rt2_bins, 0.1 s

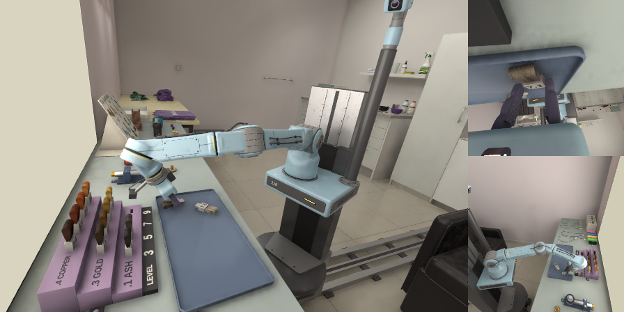R 656 -126 805, -49 9 -87, -16 -99 0, 37. Base. Camera 983 475 1215, -66 -66 -35, -73 68 9

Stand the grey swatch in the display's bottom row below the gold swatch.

0 128 128 128 128 128 128 124 128 128 128
